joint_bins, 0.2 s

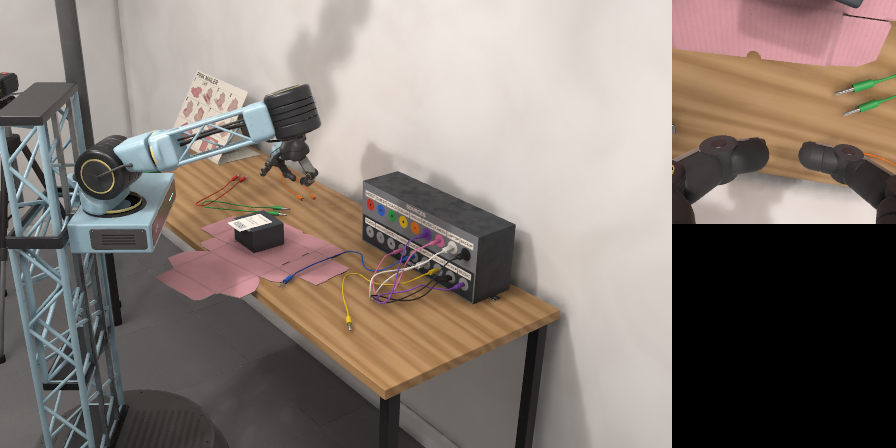R joints 14 70 83 119 -89 64 -32, 520 439 162, 16 23 -96, -76 65 3, 22, tips 0 -24 158, 30 125 157, 0 22 160, -30 125 157. Torso joints 539. Base. Camera 612 -1929 1112, 1 91 -42, 100 -1 0

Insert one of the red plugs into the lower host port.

110 129 126 124 127 127 136 38 128 128 128 128 128 128 128 128 128 128 128 128 128 128 128 128
